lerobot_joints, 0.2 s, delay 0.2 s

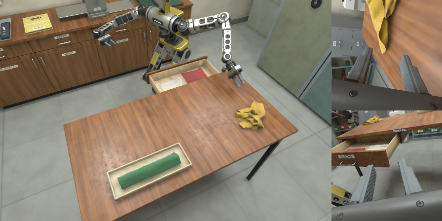R joints 34 57 -33 87 -33 75 -85, 443 -203 891, 0 100 -9, 100 0 0, 37. L joints 53 128 -92 97 -160 28 19, 154 810 888, 29 84 -47, -15 -44 -88, 45. Torso joints 283. Base. Camera 1278 1130 1845, -48 -43 -76, -67 74 1
{"right_j1.pos": 33.5, "right_j2.pos": 57.0, "right_j3.pos": -33.1, "right_j4.pos": 87.0, "right_j5.pos": -33.4, "right_j6.pos": 75.4, "right_j7.pos": -85.3, "right_grip.pos": 34, "left_j1.pos": 52.7, "left_j2.pos": 128.2, "left_j3.pos": -92.5, "left_j4.pos": 96.6, "left_j5.pos": -160.0, "left_j6.pos": 28.1, "left_j7.pos": 18.9, "left_grip.pos": 41, "t1.pos": 282.6, "forward.pos": 0.0, "left.pos": 0.0, "turn_left.pos": 0.0}

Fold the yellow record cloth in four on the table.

{"right_j1.pos": 33.6, "right_j2.pos": 57.0, "right_j3.pos": -33.1, "right_j4.pos": 87.1, "right_j5.pos": -33.3, "right_j6.pos": 75.3, "right_j7.pos": -85.1, "right_grip.pos": 34, "left_j1.pos": 54.4, "left_j2.pos": 115.5, "left_j3.pos": -95.7, "left_j4.pos": 74.5, "left_j5.pos": -155.6, "left_j6.pos": 18.8, "left_j7.pos": 14.4, "left_grip.pos": 32, "t1.pos": 281.3, "forward.pos": 0.1, "left.pos": 0.0, "turn_left.pos": 0.0}
